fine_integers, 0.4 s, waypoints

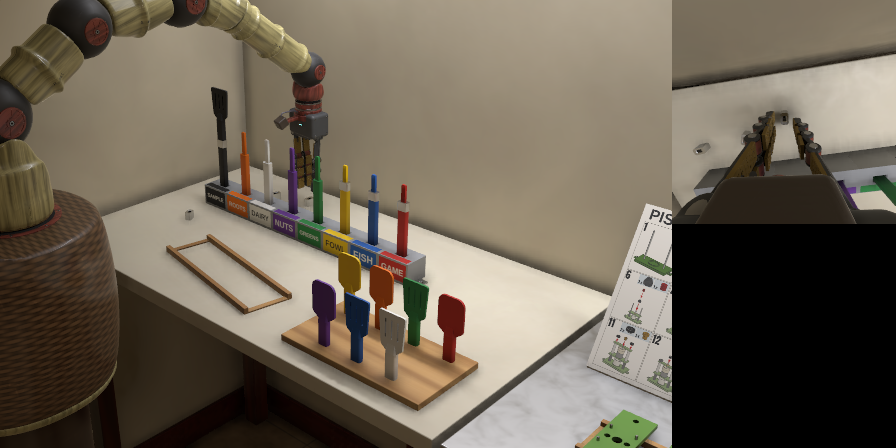R 809 -3 63, 0 0 -100, -12 -99 0, 28. Base. Camera -670 -1440 889, 67 61 -42, 67 -74 0
80935,-333,6324,31343,-1894,-22,2845,0,0,0

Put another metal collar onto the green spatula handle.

80700,-509,2309,31331,-1895,-89,2845,4,-2,0
